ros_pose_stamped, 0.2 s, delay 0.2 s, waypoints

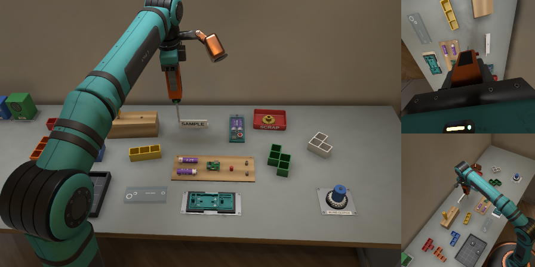R 343 525 273, 1 0 -100, 15 99 0, 42. Base. Camera 308 -332 846, 9 73 -68, 98 -17 -5
pose: {position: {x: 0.3428, y: 0.5253, z: 0.2728}, orientation: {x: 0.077, y: 0.997, z: -0.002, w: 0.005}}
gripper: {position: 0.0419}
base: {forward: 0.0000, left: 0.0000, turn_left: 0.000}

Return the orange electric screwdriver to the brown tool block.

pose: {position: {x: 0.2535, y: 0.5997, z: 0.2754}, orientation: {x: 0.044, y: 0.999, z: -0.001, w: 0.003}}
gripper: {position: 0.0318}
base: {forward: 0.0002, left: 0.0003, turn_left: 0.000}
